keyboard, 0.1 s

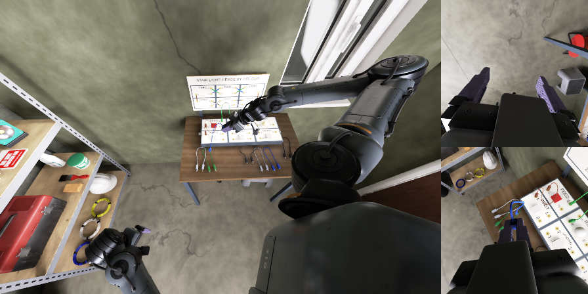R 24 575 483, -61 77 19, 29 0 96, 12. L -332 718 -8, 0 100 0, 36 0 93, 94. Base. Head -69 57. Camera 1668, 0 84 54, 100 0 0

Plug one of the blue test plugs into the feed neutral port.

R> x12
